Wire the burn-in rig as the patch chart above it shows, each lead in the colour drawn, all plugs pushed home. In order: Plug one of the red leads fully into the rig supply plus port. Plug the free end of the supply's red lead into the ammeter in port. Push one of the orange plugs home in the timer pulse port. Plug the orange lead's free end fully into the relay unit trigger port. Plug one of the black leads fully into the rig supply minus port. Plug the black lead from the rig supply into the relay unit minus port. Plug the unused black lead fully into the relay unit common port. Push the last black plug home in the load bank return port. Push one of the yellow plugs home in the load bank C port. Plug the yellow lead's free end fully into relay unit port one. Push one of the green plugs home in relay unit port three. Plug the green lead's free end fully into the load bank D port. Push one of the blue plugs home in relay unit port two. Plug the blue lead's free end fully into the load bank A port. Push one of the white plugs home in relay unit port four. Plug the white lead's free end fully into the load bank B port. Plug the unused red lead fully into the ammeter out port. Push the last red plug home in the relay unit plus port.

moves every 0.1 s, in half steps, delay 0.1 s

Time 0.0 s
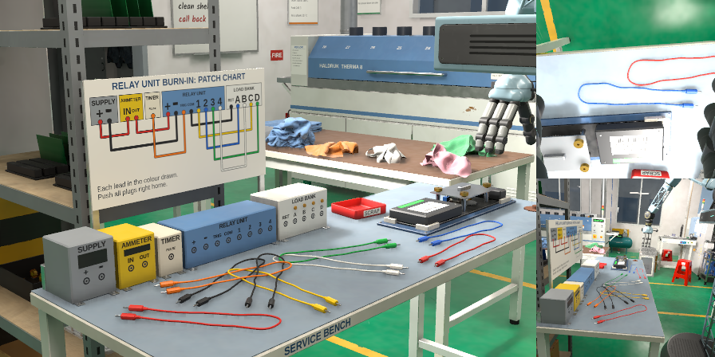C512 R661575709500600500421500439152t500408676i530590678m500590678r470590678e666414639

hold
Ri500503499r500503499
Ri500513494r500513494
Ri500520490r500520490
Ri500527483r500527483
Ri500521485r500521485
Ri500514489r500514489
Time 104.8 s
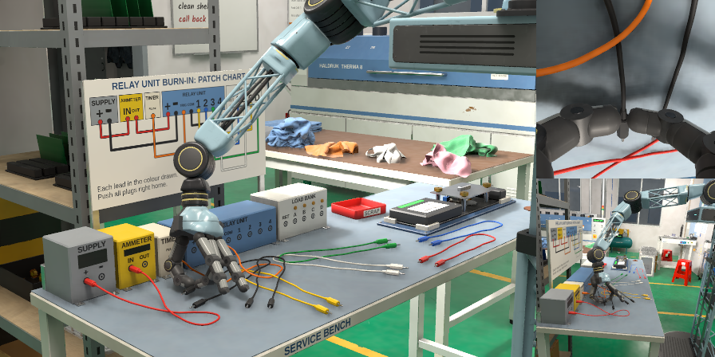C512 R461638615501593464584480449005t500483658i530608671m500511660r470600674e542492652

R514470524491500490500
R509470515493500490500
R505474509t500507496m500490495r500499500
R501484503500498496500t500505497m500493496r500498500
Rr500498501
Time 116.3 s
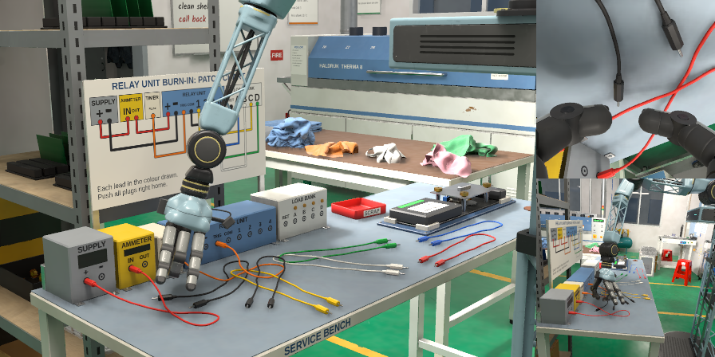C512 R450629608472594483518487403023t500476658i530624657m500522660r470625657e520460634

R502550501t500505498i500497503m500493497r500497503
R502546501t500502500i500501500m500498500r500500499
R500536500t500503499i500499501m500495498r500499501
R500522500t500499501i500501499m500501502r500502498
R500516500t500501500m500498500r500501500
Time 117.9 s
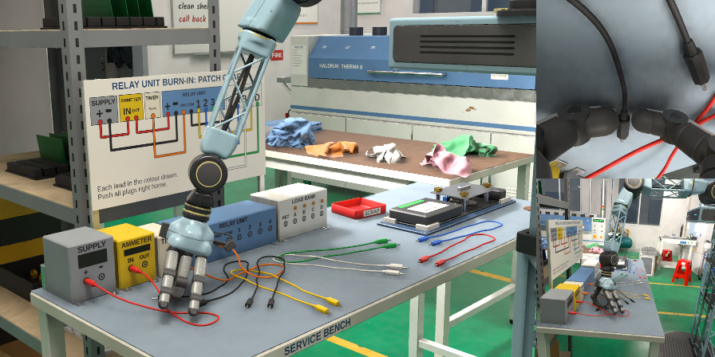C512 R450641608472594483519488403009t500483657i530624657m500515660r470625657e519472633

Rt500503501m500495500
Rt500499500m500497498
Rt500504497i500495504m500490494r500496503
Rt500508495i500493506m500484490r500493506
Rt500510494i500492506m500483489r500493506
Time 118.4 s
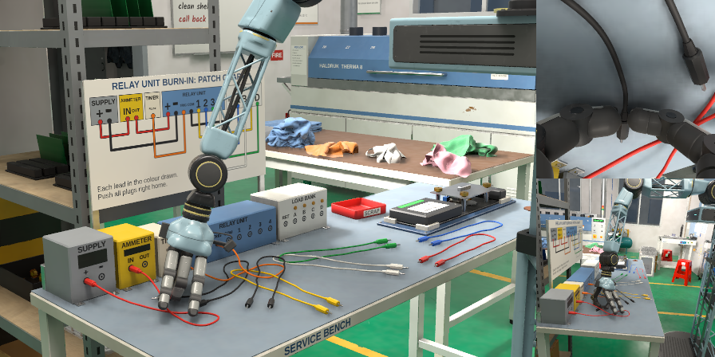C512 R450641608472594483519488403005t500484657i530622659m500512660r470622659e519473633

R501502498t500511495i500492506m500481489r500492506
R503498497t500511494i500492506r500492506
R505494498i500492505r500492506
R513490501t500510494i500492505m500484490r500492505
R524486504498500499500t500507496i500492505m500489494r500492505
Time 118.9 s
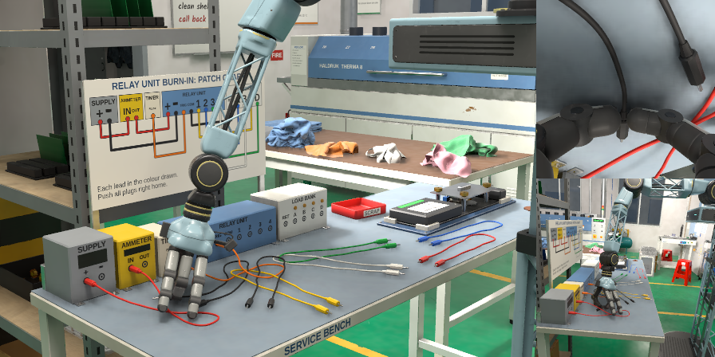C512 R451640608472594483519488403004t500484658i530609668m500511660r470611668e519472633

R536486507496500498500t500505497i500492505m500492495r500492505
R542486508494500499500i500492504r500492505
R538480508492500499500i500492504r500494503
R532472507488500497500i500493503r500497501
R522468505488500497500t500507496i500496502m500490494r500499500
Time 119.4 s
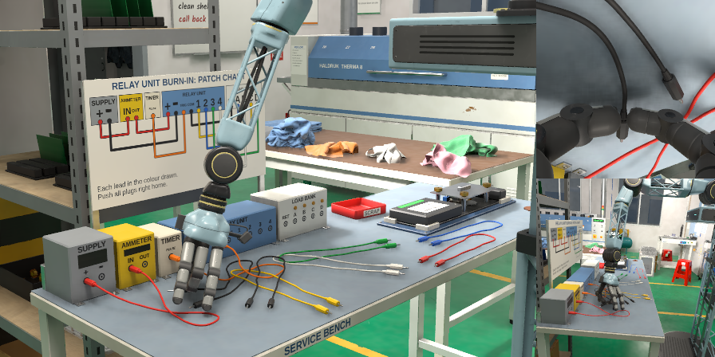C512 R459636609473594479519484403004t500483658i530598675m500511660r470599675e525468640

R514470504489500500500t500508495m500488493r500497501
R506478501t500507496i500499501m500490494r500496502
R502490501496500498500t500506497m500492496r500496502
hold
Rr500499500
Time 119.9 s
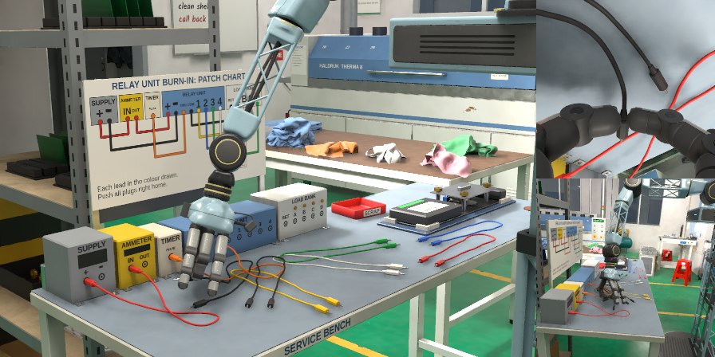C512 R462631610474593473519478404004t500484658i530594677m500511660r470595676e536468650

Rm500492495
R501496498
R499484497500502500500
R491470496500508500500
R463454490500524500500
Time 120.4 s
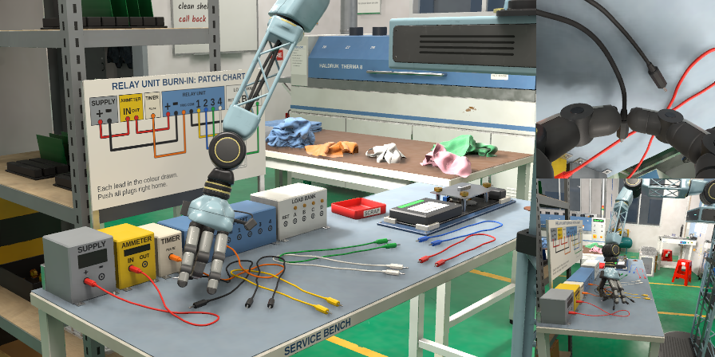C512 R462629610474593473518477404004t500484658i530594677m500511661r470594676e537468650

R437446483500540500500t500506496i500500499m500491495
R421452476500550500500t500508495m500489493
R424470475501552498500t500509494m500487492
R426482479501552498500t500510494i500501500m500485491
R426488480501552498500t500511493m500483490
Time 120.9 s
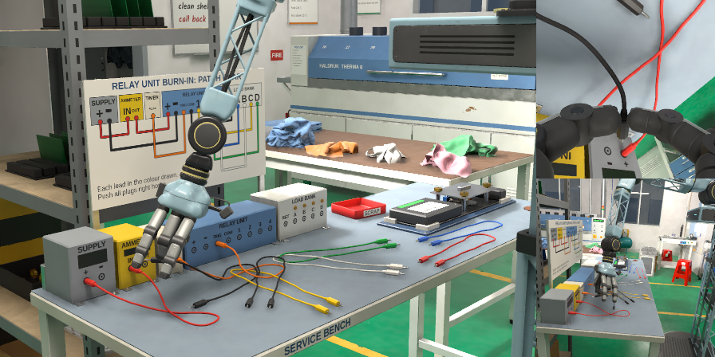C512 R445619605466593484481477405004t500484658i530594676m500511660r470594676e520452632

R423494481503552499500t500512493m500482489
R422510483503552499500t500513492m500481488
R421534487503554499500
R435552493503548499500
R459554499502532501500
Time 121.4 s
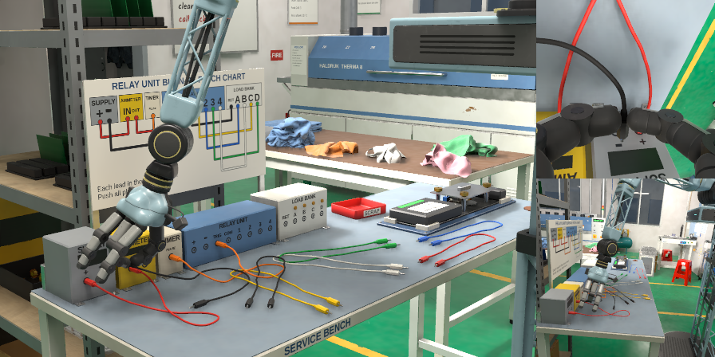C512 R426622602464593500440477423004t500484658i530595676m500511661r470594676e501451601

R484544506502516501500
R498530510502508501500
R499514506502502501500
Rt500510494i500499500m500485492r500499500
R501502498t500507496i500498501m500491496r500499501
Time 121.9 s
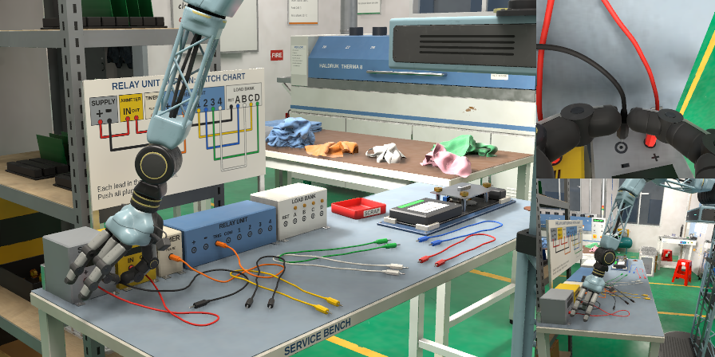C512 R422630603464593505432477430004t500484658i530595676m500511661r470594676e496461591

Ri500499500
hold
Ri500501500
hold
hold
hold
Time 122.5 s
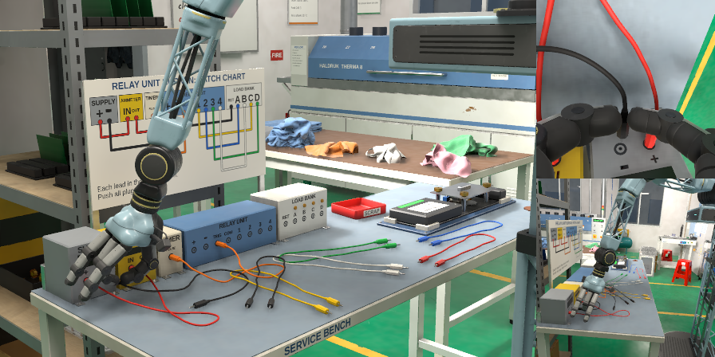C512 R422630603464593505432477430004t500484658i530595677m500512661r470594677e496461591

R495498507
R490498513r500501499
R486498516
R488500512
R489502510
R492504509
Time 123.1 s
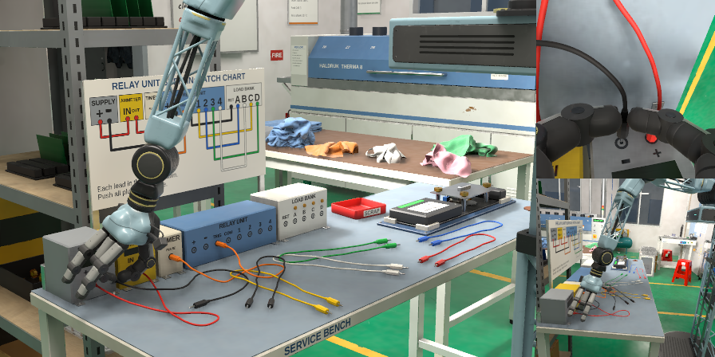C512 R420630605464593505432477430004t500484658i530594677m500512661r470594676e496463593

R491502511
R491498511498498499500
R493498510
R493496510t500508496m500489494
R492498508t500509495m500487493
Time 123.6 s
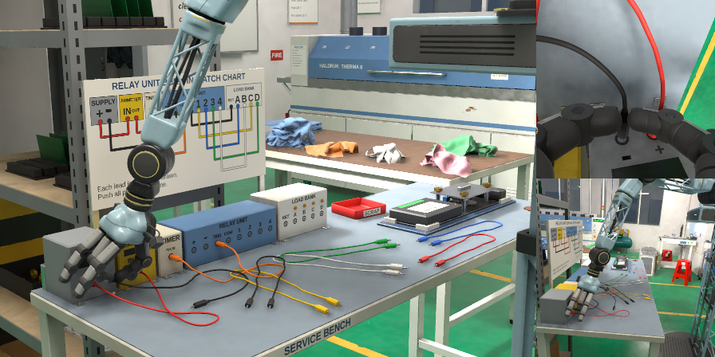C512 R418630607464593504433477430004t500484658i530594677m500512661r470594676e497465596

Rt500510494m500485491
Rt500511493m500483490
Rt500512492m500481488
hold
R498498504t500507496m500490494
R500498500t500500501m500499500
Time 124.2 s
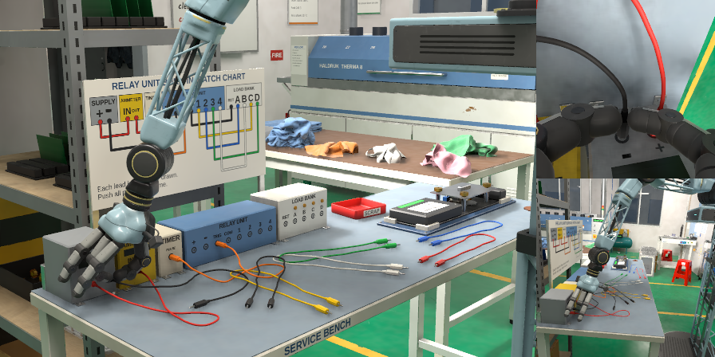C512 R417630608464593504433477430004t500484658i530594677m500512661r470594676e497465596

R503498499500498500500t500499500m500501500
R502498501500492500500
R502500501502488501500t500498499m500502500
R500500500501484503500m500502500
R499500497501486503500t500495500i500513493m500506500r500513494
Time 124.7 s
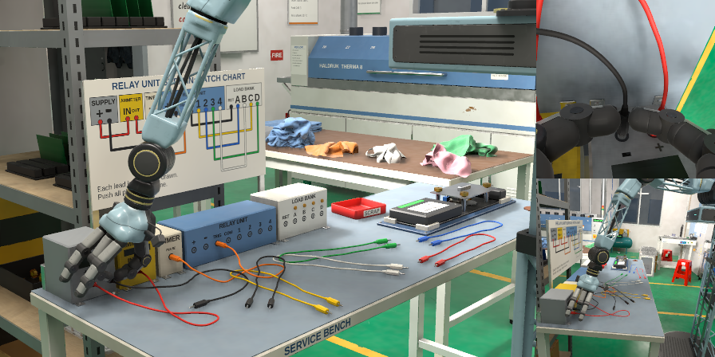C512 R418630608464593503437478426007t500483658i530594677m500513661r470594676e498465598

Ri500517491m500506499r500520489
Ri500517490r500522486
Rt500499500i500516489r500514490
Ri500513490r500511491
Ri500510492r500507494
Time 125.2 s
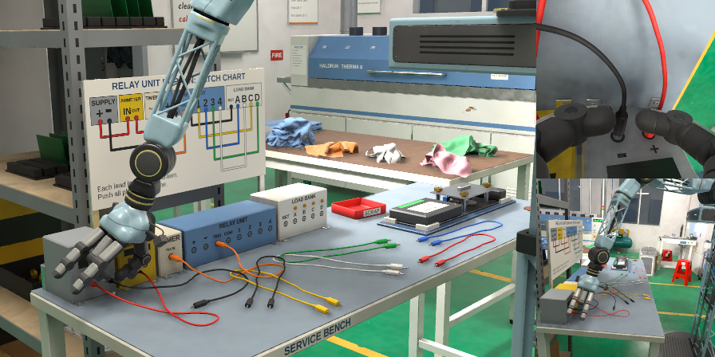C512 R417630608463593501441477423017t500479658i530617664m500519660r470618662e499465601

R500502500500498500500r500505496
R498504499500494500500i500503497
R498510499500492500500
R498512499502494501500
R500510500i500504497
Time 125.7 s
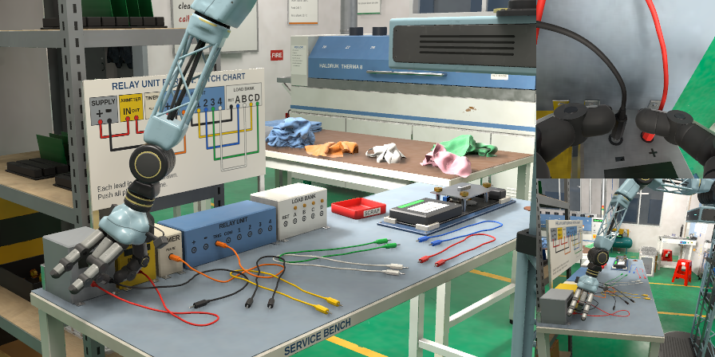C512 R417631608463593500444477420017t500479658i530622660m500519660r470625657e500467603

R501504498500498500500
R500500500i500503497
Rt500502500m500498500
Rt500505500m500495500
Rm500495500
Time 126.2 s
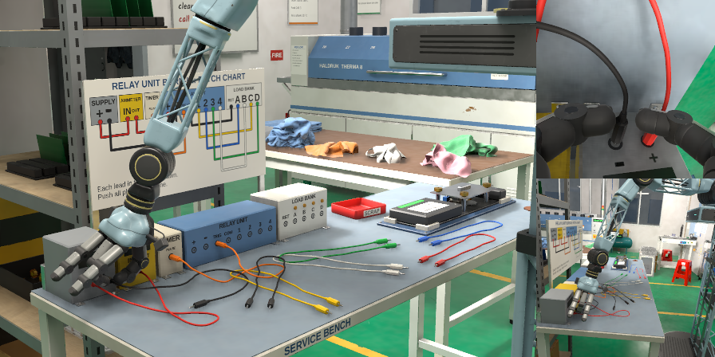C512 R417632608463593500445478419015t500479658i530625657m500518660r470625657e500468603

Rt500504500m500495500
Rt500499500m500495500
Rm500495500
Rt500504497i500497503m500493496r500498501
Rt500509495i500493506m500490493r500494505
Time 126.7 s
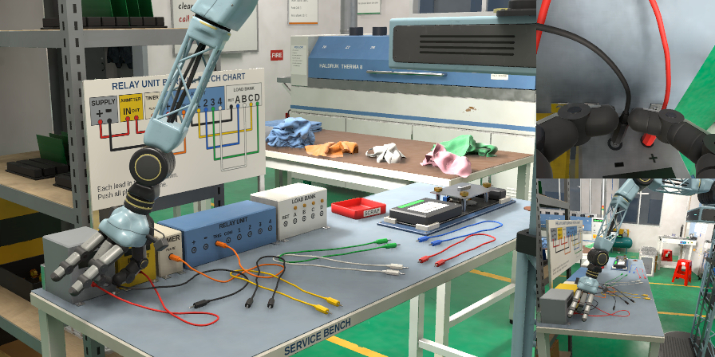C512 R417632607463593500445478420007t500481658i530625657m500512661r470624657e500468603

Ri500493506r500493506
Rt500508496i500492506m500489493r500492506
Rt500508496i500492506m500488493r500492506
Ri500492506r500492506
R499500502t500509496i500492505r500492505
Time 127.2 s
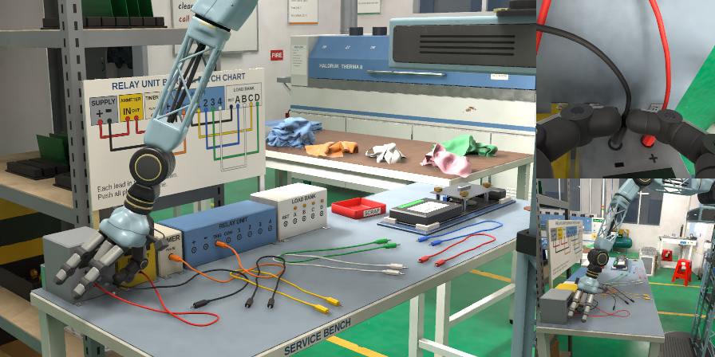C512 R417632607463593500445478420003t500484657i530614666m500510659r470613666e500468603

R497500503i500492505m500487493r500492505
R495498507i500492505m500486492r500492505
R493498510t500511494i500492505m500483490r500492505
R492496514t500513493i500493504m500480488
R489496515t500514492m500478486
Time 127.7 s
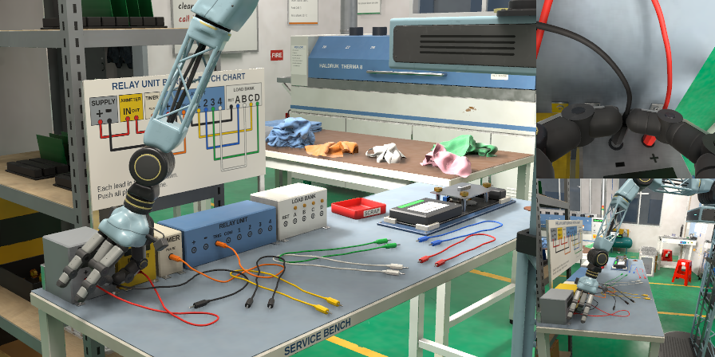C512 R417632608463593500445478420003t500485657i530602673m500511659r470601674e500469603

R488496517t500515491m500476484r500499500
R486496516t500516490i500498501m500474483
Rr500499500
Rr500497501
hold
Ri500499500r500497501
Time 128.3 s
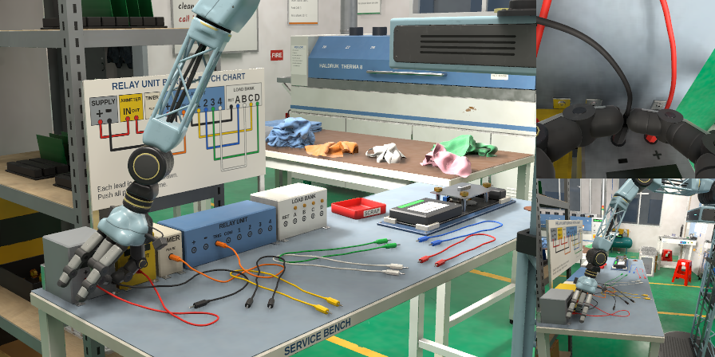C512 R416632609463593500445478419002t500486657i530598675m500511659r470597675e501469604

R495496507t500514491i500502499m500477485r500501499
R499496502t500505496i500513492m500489493r500513493
R502498501t500494501i500521487m500505499r500521488
R502498501t500490502i500521485m500510501r500518489
Rt500490502i500515488m500511501r500516489
Rt500494500i500509493r500511491
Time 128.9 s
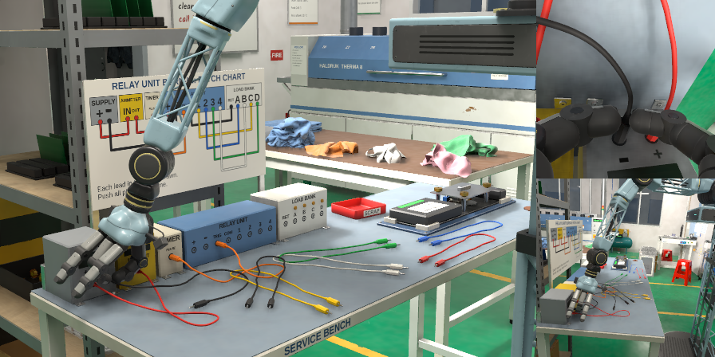C512 R416632609463593500445478420010t500482658i530616664m500515659r470614666e501468604

R502498495t500497500m500503500
R508494486
R509492484t500499500m500499500
R506494492
hold
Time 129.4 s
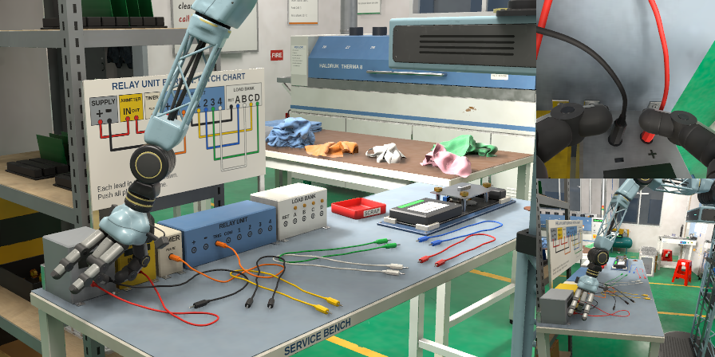C512 R417631607463593500445478420023t500476658i530625657m500522660r470624657e500467603

hold
hold
R501498498t500501500
hold
R503500499
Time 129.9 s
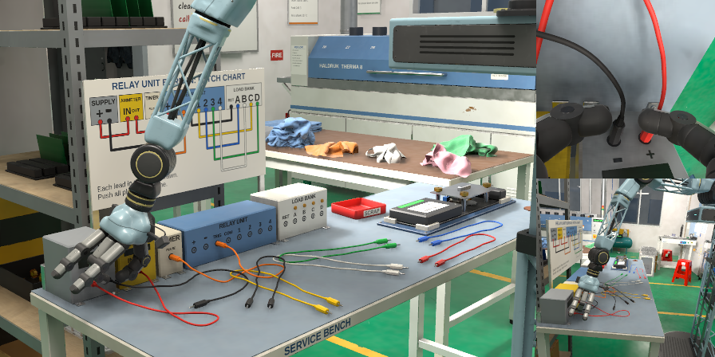C512 R417631607463593500445478420022t500476658i530624657m500521660r470624657e500466603

R503500499
R503500497
R503498497
R506492496
R511482494500498500500
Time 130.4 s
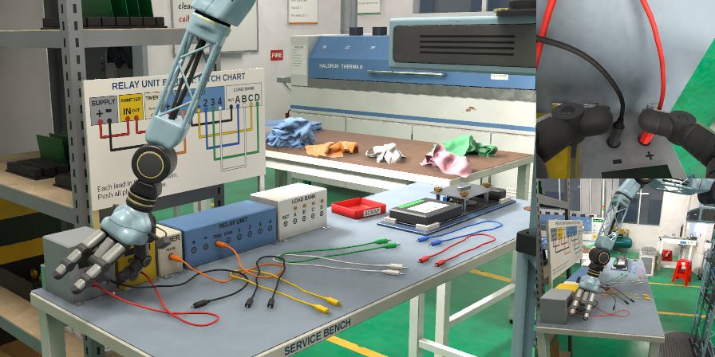C512 R418631606463593500445478420021t500477658i530624657m500521660r470624657e500466602

R527466488500482500500
R543456482500464500500
R556454481502448501500
R564464478503438499500
R566474479503432497500
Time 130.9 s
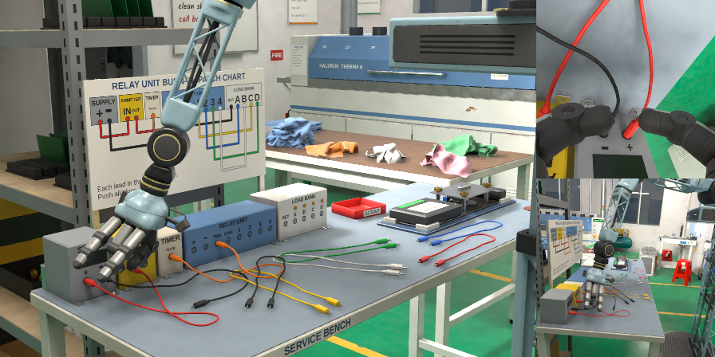C512 R428622602463593491468479407021t500477658i530624657m500521660r470624657e505456610

R566482483503430497500e567504601
R565486491503430499500
R565490496502432501500
R566496505504432502500
R568500510504432502500
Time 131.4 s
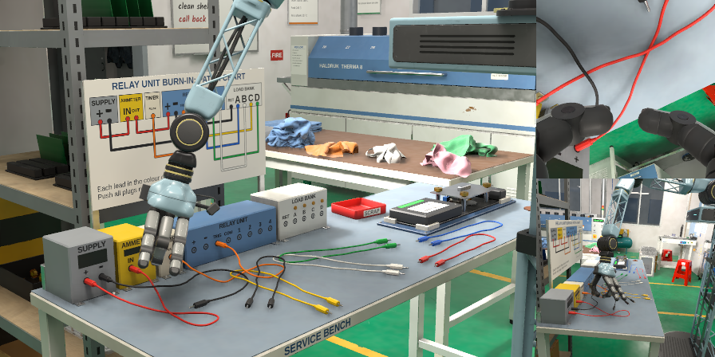C512 R444618599474594477526484405021t500477658i530624657m500521660r470624657e520456633

R568506515504432502500
R570514515502432501500
R571530512500436500500
R567544507499444502500
R549542502500464500500
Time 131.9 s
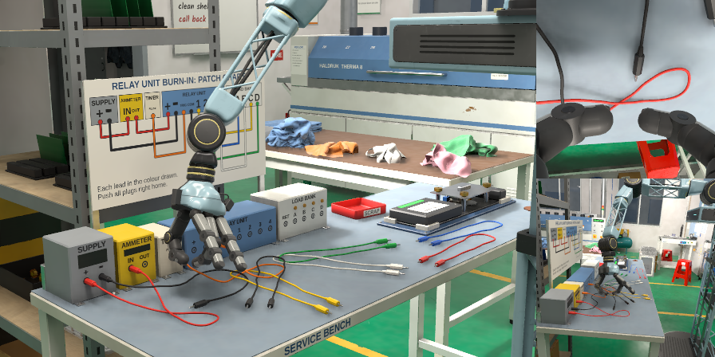C512 R462622602489594469575487435021t500477658i530624657m500521660r470624657e538467651

R530530500500484500500
R513514499
hold
hold
R503514497500510500500
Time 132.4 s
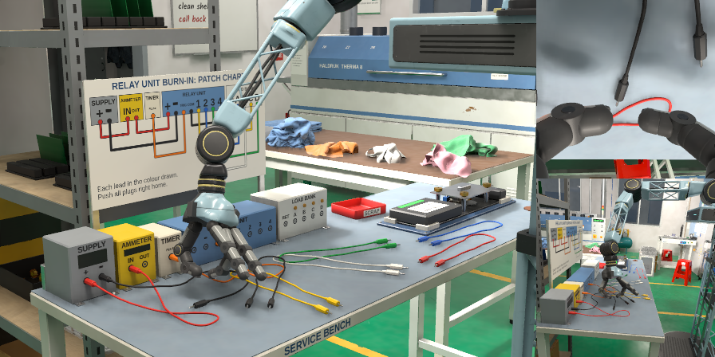C512 R468627602492594468582488444021t500477658i530624657m500521660r470624657e542474654

R505528493500520500500t500501500m500498500
R508544492500528500500m500498499
R506548496500528500500t500504498i500498502m500493497r500496504
R506546496500518500500t500500499i500500499m500499500r500501500
R504536500t500503499i500499501m500495499r500498502
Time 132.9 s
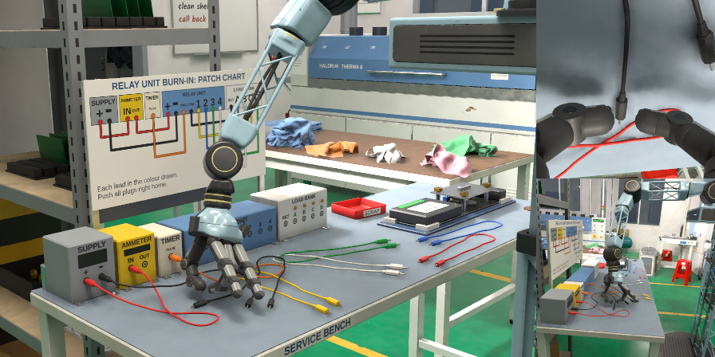C512 R469636601487594470570487430015t500479657i530623658m500517658r470624658e538476651

R500524500t500500501i500502498m500502502r500501499
R500516500i500504496
R500508500i500503497
Ri500504496m500501500r500503497
hold
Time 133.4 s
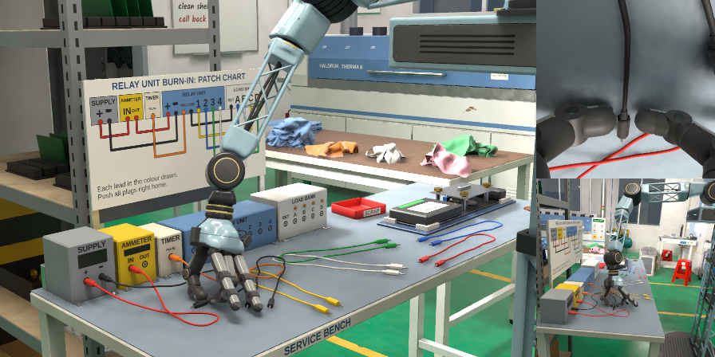C512 R469641601486594470570488429016t500479657i530621660m500518660r470623659e537480650

hold
R503502499
Rt500501501i500503497m500498500r500502498
Rt500504501m500495500
hold
Rt500504501m500495500
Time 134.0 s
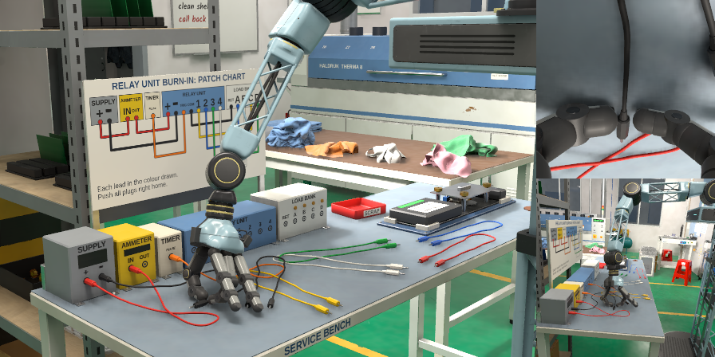C512 R469641601486594470570488429011t500482657i530621660m500516660r470622660e536480650

Rt500503501m500495500
Rt500503501m500495500
Rt500499500m500499499
Rt500503498i500502498m500493495r500501499
Rt500507495i500498501m500486491r500498502
